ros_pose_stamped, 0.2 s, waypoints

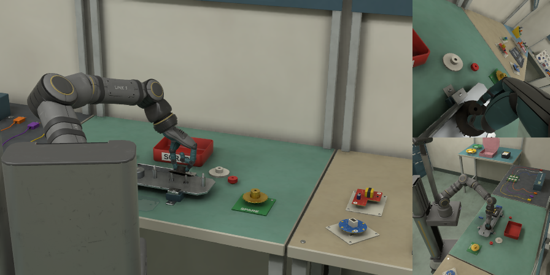R 469 -189 909, -2 11 -99, -28 -96 -10, 10, tips 13 22 104, 13 52 105, 5 37 61. Base. Camera -1179 -163 1664, 92 -5 -38, -5 -100 0
pose: {position: {x: 0.4691, y: -0.1889, z: 0.9093}, orientation: {x: -0.989, y: 0.140, z: 0.016, w: 0.052}}
gripper: {position: 0.0101}
thumb: {thumb_x: 0.0130, thumb_y: 0.0218, thumb_z: 0.1044}
index: {index_x: 0.0133, index_y: 0.0521, index_z: 0.1054}
middle: {middle_x: 0.0054, middle_y: 0.0368, middle_z: 0.0612}
base: {forward: 0.0000, left: 0.0000, turn_left: 0.000}

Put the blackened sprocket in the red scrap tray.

pose: {position: {x: 0.4682, y: -0.1889, z: 0.9140}, orientation: {x: -0.989, y: 0.140, z: 0.016, w: 0.051}}
gripper: {position: 0.0000}
thumb: {thumb_x: 0.0139, thumb_y: 0.0344, thumb_z: 0.1018}
index: {index_x: 0.0151, index_y: 0.0411, index_z: 0.1014}
middle: {middle_x: 0.0054, middle_y: 0.0369, middle_z: 0.0582}
base: {forward: 0.0002, left: -0.0007, turn_left: 0.000}
